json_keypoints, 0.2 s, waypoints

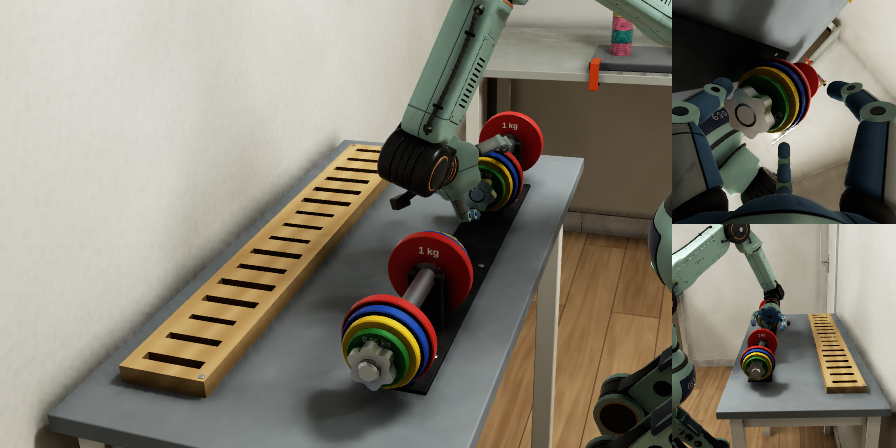R 326 125 106, -7 -92 -39, 18 -40 90, 111, tips 0 -69 145, 53 30 146, -53 31 146. Base. Camera 0 1406 635, 36 -83 -42, -93 -37 -6
{"arm": {"points": [334.4, 234.8, 153.6, 314.5, 151.0, 47.5, 337.5, 98.6, 165.3], "thumb": [0.0, -68.8, 145.4], "index": [52.6, 30.2, 146.5], "middle": [-52.7, 30.6, 146.3]}, "base": [0.0, 0.0, 0.000]}

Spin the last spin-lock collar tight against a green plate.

{"arm": {"points": [356.3, 232.2, 195.6, 338.1, 148.9, 90.5, 358.5, 97.1, 202.2], "thumb": [0.0, -58.9, 146.3], "index": [53.1, 30.6, 146.3], "middle": [-52.7, 30.7, 146.2]}, "base": [-0.2, 0.0, 0.000]}
